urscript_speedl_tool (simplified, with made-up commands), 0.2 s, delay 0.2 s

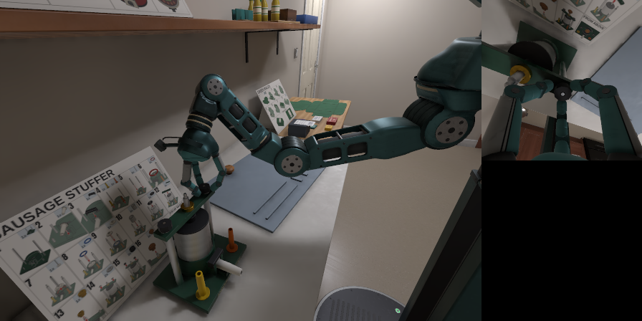R -114 345 508, 0 100 -1, 52 1 85, 33, tips 0 -25 152, 22 13 152, -22 12 152. Base. Camera 1414, -2 47 88, 100 5 0

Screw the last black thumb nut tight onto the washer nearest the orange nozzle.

speedl(in_tool([0.000, 0.000, 0.000, 0.00, 0.00, 0.00]), a=5)
rq_move(206)
set_thumb([0.000, 0.017, -0.001])
set_index([-0.016, -0.010, 0.000])
set_middle([0.015, -0.007, 0.001])
set_base([0.000, 0.000, 0.00])
